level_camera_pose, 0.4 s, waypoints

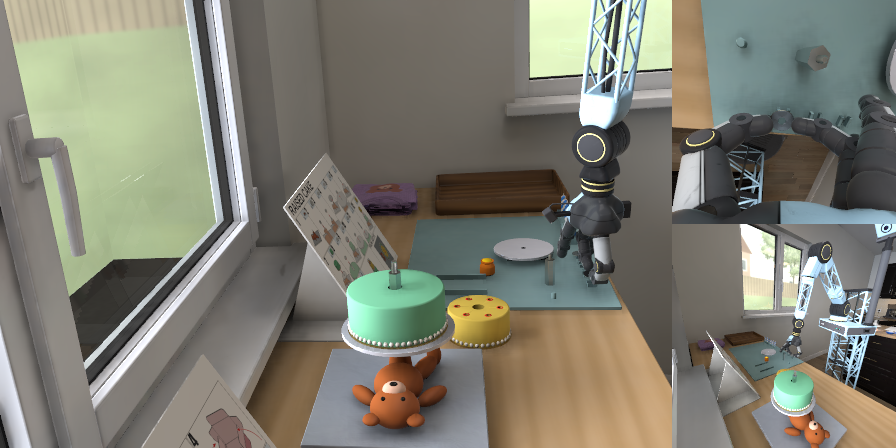R 466 583 1331, 0 99 10, 3 -10 99, 22, tips 0 -26 158, 30 104 172, 0 20 159, -30 107 171. Camera 1398, -3 31 95, 100 9 0
R616646583500599510503490599022t500500500i500500500m500500500r500500500

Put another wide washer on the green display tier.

R603633572500600509507491599007t500502499i500496502m500496498r500497502
